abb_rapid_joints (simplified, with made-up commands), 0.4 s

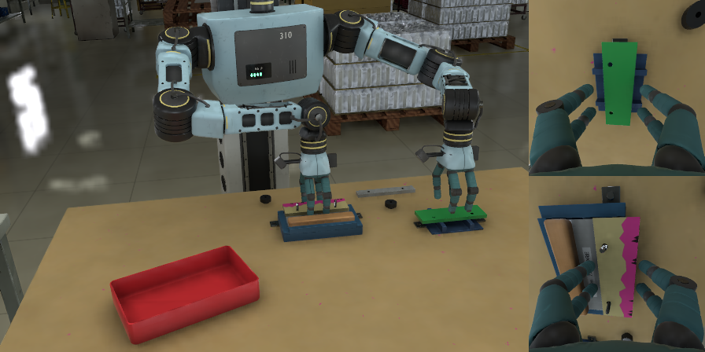R joints 71 19 -91 103 64 -88 -82, 405 -6 817, 11 -2 -99, -97 22 -11, 57, tips 18 -36 131, 19 37 131, -19 36 131, -19 -36 131. L joints 62 46 -65 83 69 -88 20, 548 271 841, 6 -2 -100, -97 22 -7, 61, tips 19 38 131, 19 -39 131, -19 -39 131, -19 39 131. Torso joints 662. Base. Camera 1438 -458 1412, -87 28 -42, 32 94 -5
T_ROB_R: MoveAbsJ [71.0,19.4,-91.1,103.3,64.3,-87.8,-82.2], v10, fine, tool0;
T_ROB_R: g_MoveTo 57.0;
T_ROB_R: Set_thumb [18.5,-36.4,131.3];
T_ROB_R: Set_index [18.6,36.7,130.9];
T_ROB_R: Set_middle [-18.6,36.3,131.3];
T_ROB_R: Set_ring [-18.6,-36.5,131.1];
T_ROB_L: MoveAbsJ [61.9,45.9,-64.7,83.1,69.1,-88.0,19.9], v10, fine, tool0;
T_ROB_L: g_MoveTo 60.7;
T_ROB_L: Set_thumb [18.6,38.1,130.8];
T_ROB_L: Set_index [18.6,-38.7,131.2];
T_ROB_L: Set_middle [-18.6,-38.7,131.2];
T_ROB_L: Set_ring [-18.6,38.5,131.2];
Set_torso [662.1];
Set_base [0.0,0.0,0.0];

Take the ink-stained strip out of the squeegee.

T_ROB_R: MoveAbsJ [70.9,19.6,-91.1,103.5,64.3,-87.8,-82.1], v10, fine, tool0;
T_ROB_R: g_MoveTo 46.6;
T_ROB_R: Set_thumb [18.5,-31.4,131.3];
T_ROB_R: Set_index [18.6,31.8,130.9];
T_ROB_R: Set_middle [-18.6,31.3,131.3];
T_ROB_R: Set_ring [-18.6,-31.5,131.1];
T_ROB_L: MoveAbsJ [61.7,46.0,-64.8,83.3,68.9,-87.8,20.0], v10, fine, tool0;
T_ROB_L: g_MoveTo 61.3;
T_ROB_L: Set_thumb [18.6,38.4,130.8];
T_ROB_L: Set_index [18.6,-39.2,131.1];
T_ROB_L: Set_middle [-18.6,-39.1,131.0];
T_ROB_L: Set_ring [-18.6,39.3,131.0];
